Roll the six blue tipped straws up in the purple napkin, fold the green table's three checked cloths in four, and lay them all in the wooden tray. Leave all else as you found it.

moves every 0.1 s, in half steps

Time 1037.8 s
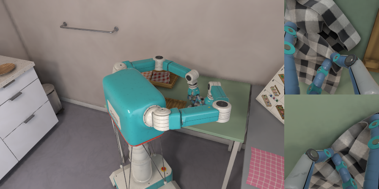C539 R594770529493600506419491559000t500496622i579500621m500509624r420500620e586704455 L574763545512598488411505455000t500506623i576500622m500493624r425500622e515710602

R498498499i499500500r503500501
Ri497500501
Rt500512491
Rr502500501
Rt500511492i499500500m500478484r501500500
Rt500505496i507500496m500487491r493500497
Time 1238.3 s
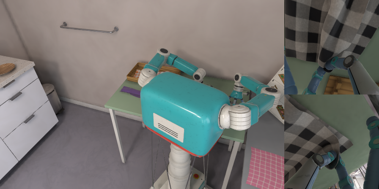C539 R635765525479591465454459421000t500502622i576500622m500509628r425500622e655701473 L581765555500600500557500418000t500495613i599500606m500483619r404500608e521691591

hold
R498500496
R498502493497500500500
R497502490494500501500
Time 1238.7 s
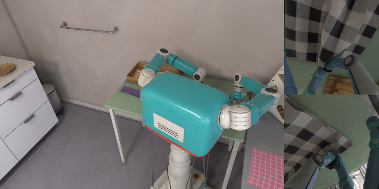C539 R635765524479591464454458422000t500502622i576500622m500509628r425500622e655702472 L581765555500600500557500418000t500495613i599500606m500483619r404500608e521691591

R496504489494500501500
R494506488495500504500
R493506487495498504500
R494506488493498502500
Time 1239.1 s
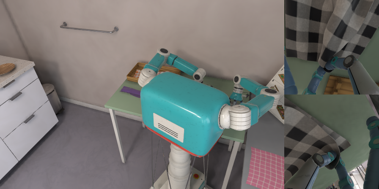C539 R634767521477589460455454423000t500502622i576500622m500509628r425500622e655703472 L581765555500600500557500418000t500495613i599500606m500483619r404500608e521691591

R494506488493500502500
R496504489496500502500
R496502492497500500500
hold
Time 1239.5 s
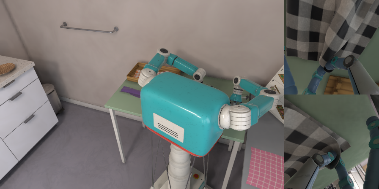C539 R633769520476587457456451425000t500502622i576500622m500509628r425500622e654705472 L581765555500600500557500418000t500495613i599500606m500483619r404500608e521691591

hold
hold
Rt500517486i502500499m500463471r498500499
Rt500501495i509500495m500482485r490500495
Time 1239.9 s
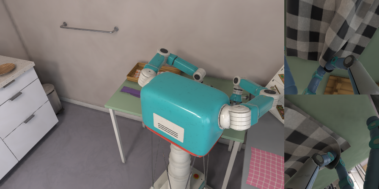C539 R633769520476587457456451425000t500502622i577500621m500508628r424500622e654705472 L581765555500600500557500418000t500495613i599500606m500483619r404500608e521691591

Rt500483501i518500489m500507496r484500490
Rt500480501i515500491m500514496r485500490
Rt500475503i510500493m500516497r488500491
Rt500486501i506500495m500512499
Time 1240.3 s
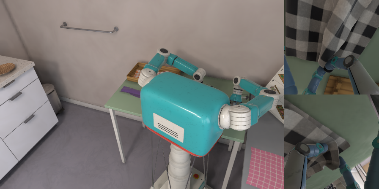C539 R633769520476587457456451425026t500480622i593500611m500520623r406500611e654705472 L581765555500600500557500418000t500495613i599500606m500483619r404500608e521691591

Rt500494500m500505500
Rt500496501
Rt500498501
Rt500503499i501500499m500493497r501500501
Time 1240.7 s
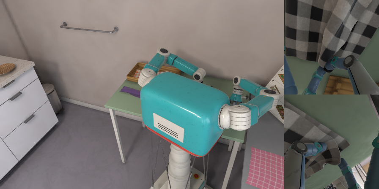C539 R633768520476587457456451425030t500479622i595500610m500523623r404500609e654704472 L581765555500600500557500418000t500495613i599500606m500483619r404500608e521691591

Rt500508497i498500502m500486494r505500504
Rt500509496i495500504m500485493
Rt500506498i494500505m500491497r505500504
Rt500492504i504500496m500511505r496500496
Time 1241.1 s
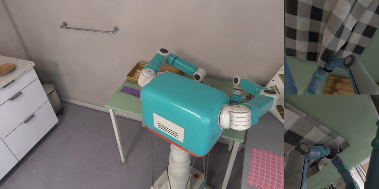C539 R633769520476587457456451425008t500487619i590500614m500509617r409500613e654705472 L581765555500600500557500418000t500495613i599500606m500483619r404500608e521691591

Ri505500495
Ri506500495r495500496
Rt500496501
Rt500496501i503500497
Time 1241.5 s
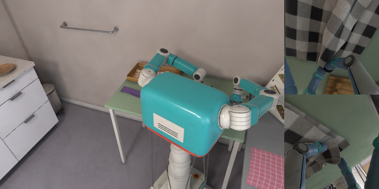C539 R633768520476587457456451425028t500480622i595500610m500522623r403500608e654705472 L581765555500600500557500418000t500495613i599500606m500483619r404500608e521691591

Rt500496501i502500498
hold
Rt500495502
R498498496
R497496490503498500500t500495502
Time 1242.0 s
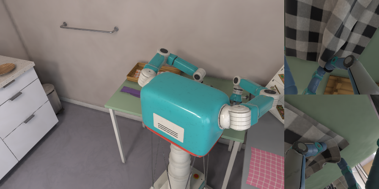C539 R633768520476587457456451425030t500479622i596500608m500522623r404500608e654704472 L581765555500600500557500418000t500495613i599500606m500483619r404500608e521691591

R495496486507498498500t500495502
R493494479509500495500
R491490475512500494500
R490488474512502494500
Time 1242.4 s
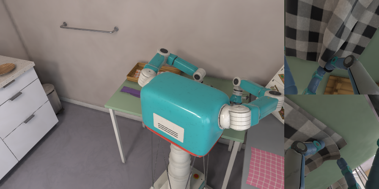C539 R632767516480591463455458422034t500475624i596500608m500522623r404500608e659703467 L581765555500600500557500418000t500495613i599500606m500483619r404500608e521691591

R488486476512502494500t500501499e523482470
R487484477511504493500t500503499
R488484480512506491500
R489484481512506491500
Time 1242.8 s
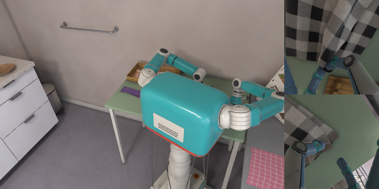C539 R629765512484595472450468420032t500477623i596500608m500522623r404500608e663700460 L581765555500600500557500418000t500495613i599500606m500483619r404500608e521691591

R489484484508508493500
R491488493505510494500
R490490500504512495500
R489490501504514495500
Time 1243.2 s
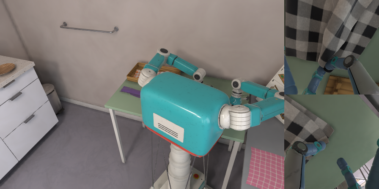C539 R627763510487597477443474422032t500477623i596500608m500522623r404500608e665698457 L581765555500600500557500418000t500495613i599500606m500483619r404500608e521691591

R492490501504514495500
R492490501504514495500
R492490501502514497500
R492490501501514496500
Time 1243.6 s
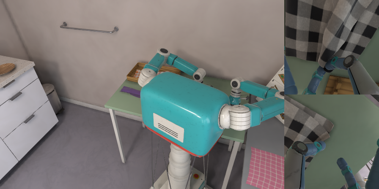C539 R626761511488597481434478429032t500477623i596500608m500522623r404500608e665697457 L581765555500600500557500418000t500495613i599500606m500483619r404500608e521691591

R490490503502516494500
R490490503504516495500
R490490503504514495500
R492490501504514495500
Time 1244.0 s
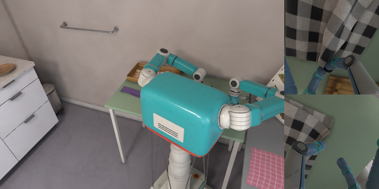C539 R624759511489598484426481436032t500477623i596500608m500522623r404500608e665696457 L581765555500600500557500418000t500495613i599500606m500483619r404500608e521691591

R490490503504514495500
R492490501501514496500
R490490500501514496500
R490490503504514495500
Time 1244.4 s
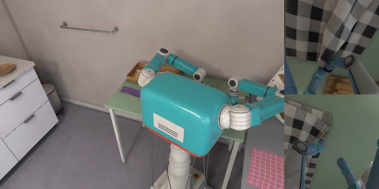C539 R622758512492599487418485445032t500477623i596500608m500522623r404500608e665695458 L581765555500600500557500418000t500495613i599500606m500483619r404500608e521691591

R490490503504514495500
R490490503504514495500
R490492503504514495500
R490492503501514496500
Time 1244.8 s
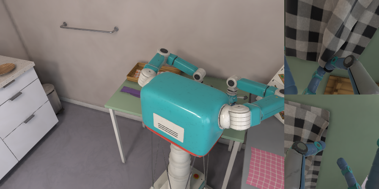C539 R620756513494599490412490454032t500477623i596500608m500522623r404500608e665695459 L581765555500600500557500418000t500495613i599500606m500483619r404500608e521691591

R490494503501516496500
R490496503501516498500
R489498504501516498500
R489498504501514498500
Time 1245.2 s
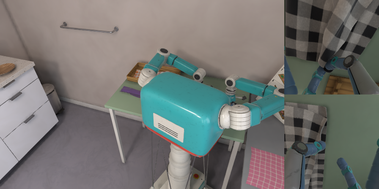C539 R618756514495599491407492465032t500477623i596500608m500522623r404500608e664695460 L581765555500600500557500418000t500495613i599500606m500483619r404500608e521691591

R491498505501514498500
R491498505501516498500
R489498504501516498500
R489498504501514498500e497494508
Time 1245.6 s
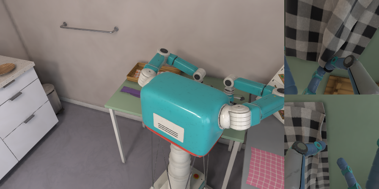C539 R617756515495600493404493475032t500477623i596500608m500522623r404500608e663695462 L581765555500600500557500418000t500495613i599500606m500483619r404500608e521691591

R489498504501514498500
R489498504501516498500
R491498505501516498500
R491498505501516498500
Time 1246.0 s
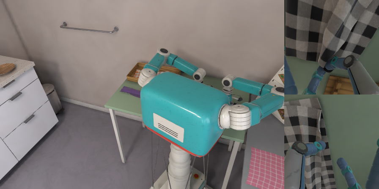C539 R614756517495600494401494487032t500477623i596500608m500522623r404500608e662695464 L581765555500600500557500418000t500495613i599500606m500483619r404500608e521691591

R489498504502516497500
R489498504502514497500
R489498504501514498500
R491498505501516498500
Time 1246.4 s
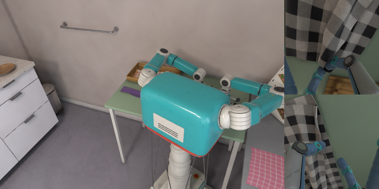C539 R612756518496600496400496499032t500477623i596500608m500522623r404500608e661695465 L581765555500600500557500418000t500495613i599500606m500483619r404500608e521691591

R491498505501516498500
R489496504501514498500
R489496504501514498500
R489498504501516498500
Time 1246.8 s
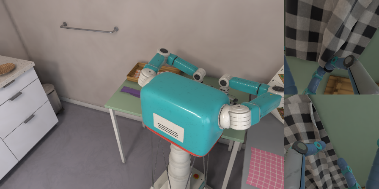C539 R610756520497600497401497510032t500477623i596500608m500522623r404500608e660696467 L581765555500600500557500418000t500495613i599500606m500483619r404500608e521691591

R491498505501516498500
R491498505501514498500
R489498504501514498500
R489498504501516498500
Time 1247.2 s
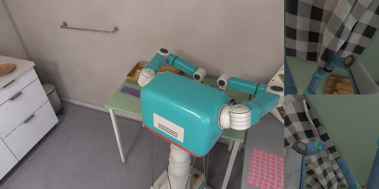C539 R609756521497600498402498521032t500477623i596500608m500522623r404500608e659696469 L581765555500600500557500418000t500495613i599500606m500483619r404500608e521691591

R489498504501516498500
R489498504501516498500
R489498504501514498500
R491498505501514498500
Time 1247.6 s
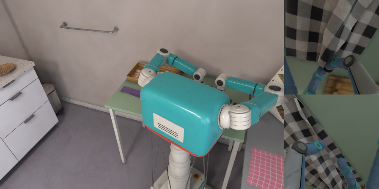C539 R606757522498600499406499533032t500477623i596500608m500522623r404500608e657697471 L581765555500600500557500418000t500495613i599500606m500483619r404500608e521691591

R491498505502514497500
R492498504501514498500
R492498501501510498500
hold
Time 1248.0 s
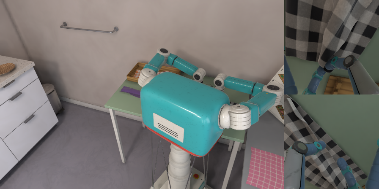C539 R605757524500600500410500543032t500477623i596500608m500522623r404500608e656697472 L581765555500600500557500418000t500495613i599500606m500483619r404500608e521691591

hold
hold
R498498499500502500500
R497498500500506500500
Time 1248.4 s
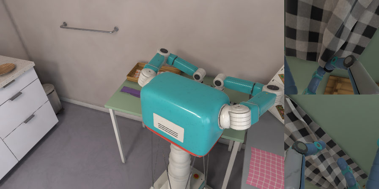C539 R604757524500600500410500543032t500477623i596500608m500522623r404500608e656697472 L581765555500600500557500418000t500495613i599500606m500483619r404500608e521691591

hold
hold
hold
R497500500t500503499m500498499
R498506503t500507497i497500502m500491497r502500501
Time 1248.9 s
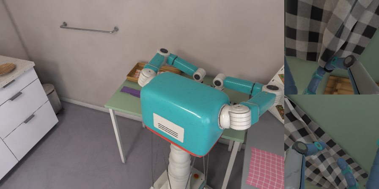C539 R604757524500600500411500545029t500479623i596500608m500521622r404500609e656698473 L581765555500600500557500418000t500495613i599500606m500483619r404500608e521691591

R495510506501502498500t500502499i500500501m500497499r501500500
R494512508t500505498i498500502m500492497r502500502
R494516508503502500500t500497502i502500499m500504502r498500499
R494518508
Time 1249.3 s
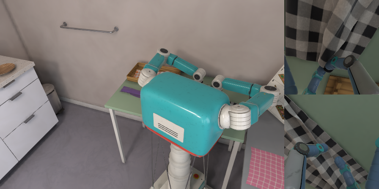C539 R603760526500600501411500546020t500482622i595500609m500516621r405500609e654700474 L581765555500600500557500418000t500495613i599500606m500483619r404500608e521691591

R493518509501502498500
R493518509501504498500
R494518508
R497518508
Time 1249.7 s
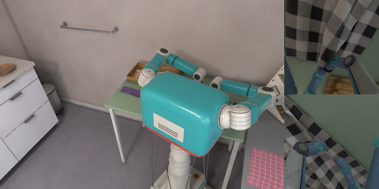C539 R602766528501600502412500548029t500479623i596500609m500521623r404500609e652702476 L581765555500600500557500418000t500495613i599500606m500483619r404500608e521691591

R496518505
R498516503
R500512503
R500508503
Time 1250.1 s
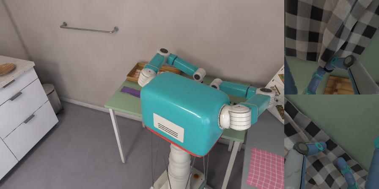C539 R602769529501600502412500548029t500479623i596500609m500521623r404500609e651705476 L581765555500600500557500418000t500495613i599500606m500483619r404500608e521691591

hold
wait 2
R498498499
R498502499
R498504499
